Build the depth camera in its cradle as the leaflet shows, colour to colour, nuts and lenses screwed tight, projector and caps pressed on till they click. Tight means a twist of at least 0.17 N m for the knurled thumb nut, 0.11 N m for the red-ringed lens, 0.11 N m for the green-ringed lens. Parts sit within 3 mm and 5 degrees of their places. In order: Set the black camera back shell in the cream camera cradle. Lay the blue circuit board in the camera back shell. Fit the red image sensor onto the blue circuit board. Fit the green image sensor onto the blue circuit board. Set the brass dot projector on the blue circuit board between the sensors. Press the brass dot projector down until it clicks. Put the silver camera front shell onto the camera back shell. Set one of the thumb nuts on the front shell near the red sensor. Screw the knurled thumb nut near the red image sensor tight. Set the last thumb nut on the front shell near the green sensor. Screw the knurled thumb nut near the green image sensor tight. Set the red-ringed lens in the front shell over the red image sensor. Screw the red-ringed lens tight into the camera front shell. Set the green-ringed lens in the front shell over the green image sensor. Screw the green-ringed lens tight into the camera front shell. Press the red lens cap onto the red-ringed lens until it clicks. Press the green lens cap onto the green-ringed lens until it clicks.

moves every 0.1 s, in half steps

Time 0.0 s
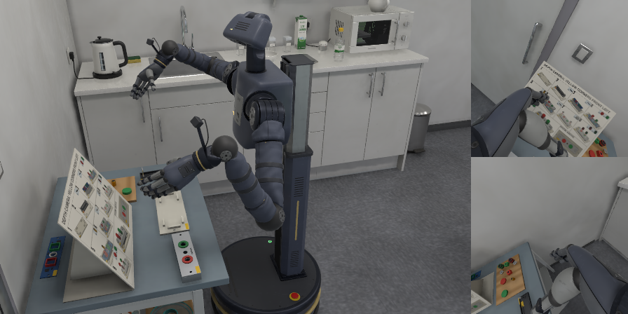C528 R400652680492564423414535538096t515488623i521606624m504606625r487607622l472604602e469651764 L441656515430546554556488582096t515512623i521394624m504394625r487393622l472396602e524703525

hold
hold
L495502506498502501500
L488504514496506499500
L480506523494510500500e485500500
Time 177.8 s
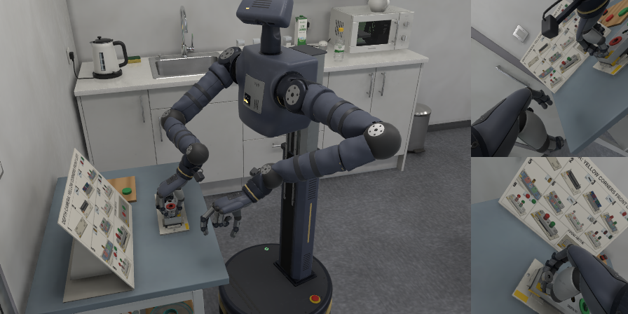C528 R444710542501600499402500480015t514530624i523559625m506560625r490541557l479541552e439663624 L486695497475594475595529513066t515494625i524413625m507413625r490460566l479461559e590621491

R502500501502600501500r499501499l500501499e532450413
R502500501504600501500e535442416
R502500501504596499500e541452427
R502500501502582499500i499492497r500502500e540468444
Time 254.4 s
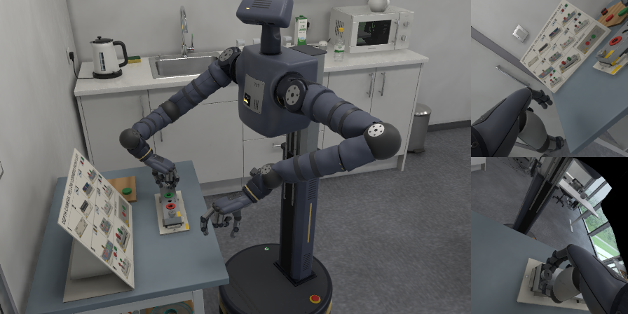C528 R433709585500600500600500496021t515529624i524565625m507565626r490540566l479539560e429666657 L486695497475594475595529513066t515494625i524413625m507413625r490460566l479461559e590621491

R501502502500504500500t500503500i500501500e490486509
R499500502500508500500
R498500501500512500500t500503500
R500500500500528500500t500503500
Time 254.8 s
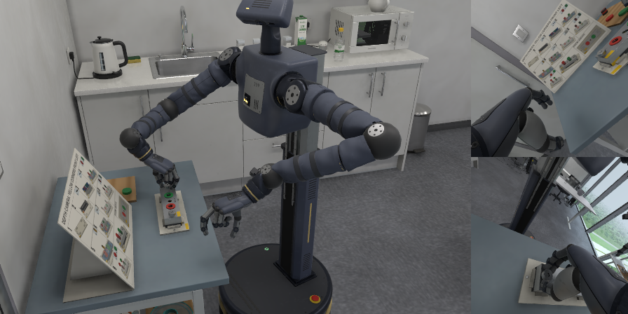C528 R433709585500600500599500490020t515531624i524566625m506566625r490540566l478539560e428665659 L486695497475594475595529513066t515494625i524413625m507413625r490460566l479461559e590621491

R502500501500550500500t500503500
R502500501500560500500t501503499i500498500m500497499l500500499
R501500504500556500500t502511497i499494499m500494498r500500498l501501498
R502500501499552498500t503518493i499490497m500490496r500500497l501500497
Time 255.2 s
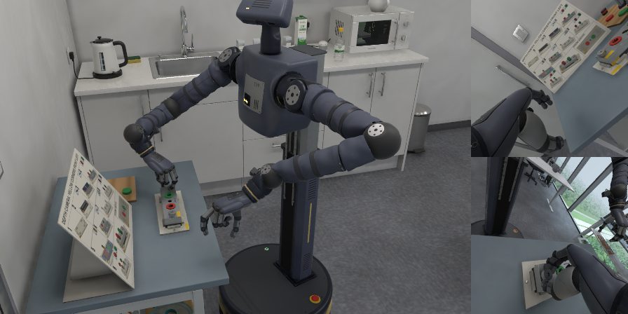C528 R433709586500600501588500453017t514533624i524566625m506565625r490540565l479539559e430667668 L486695497475594475595529513066t515494625i524413625m507413625r490460566l479461559e590621491

R502500501498548501500t504524490i498488496m500489495l501501497
R502498501498532501500i498488496r500500497
R502498501500514500500t504523491i498488496m500489496r500500497l501500498
Ri498487496l500500498
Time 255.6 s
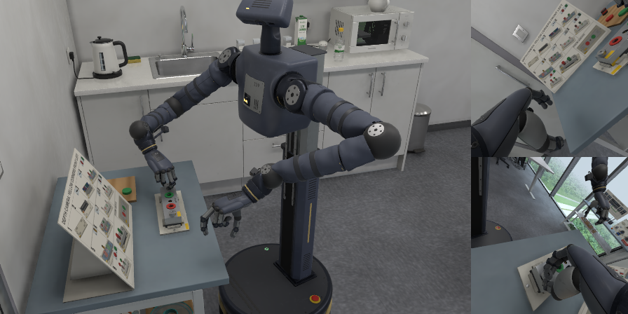C528 R433709586500600500574500433014t513535623i524565625m506563624r490540562l479540556e432669675 L486695497475594475595529513066t515494625i524413625m507413625r490460566l479461559e590621491

Rt505523491r500500497l500500498
Rl500500498
hold
R500498500500504500500r500501498l500501498
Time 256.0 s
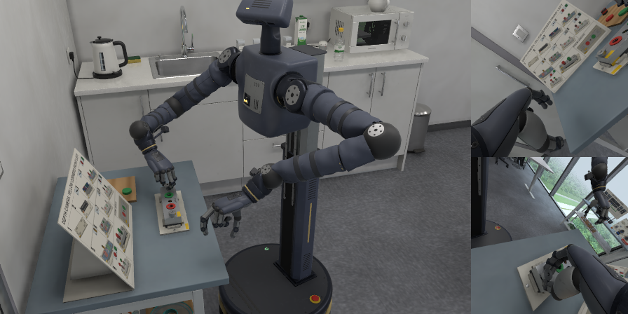C528 R433709586500600500574500433014t514534623i524564625m507563625r490540559l479540553e432669675 L486695497475594475595529513066t515494625i524413625m507413625r490460566l479461559e590621491

R500500500500510500500
R502498501500526500500
R502498501500542500500r500501498l500501499
R502500501498536501500
